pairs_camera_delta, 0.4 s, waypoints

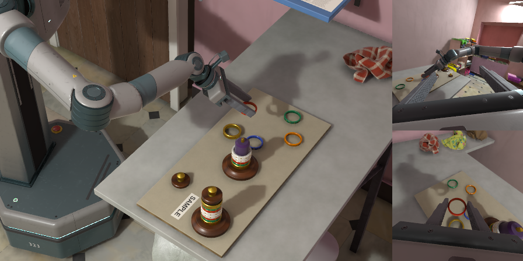R 161 -77 2009, 70 42 57, 14 72 -69, 55. L -48 -449 2086, -5 76 -64, -94 -25 -22, 128. Camera 1510, 1 -69 -72

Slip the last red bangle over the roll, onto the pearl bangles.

R: position x=-25 y=+79 z=-139 rotation rx=+0.0 ry=-0.6 rz=-0.6 grip=-5 | L: position x=+0 y=+0 z=+0 rotation rx=+0.0 ry=+0.0 rz=-0.1
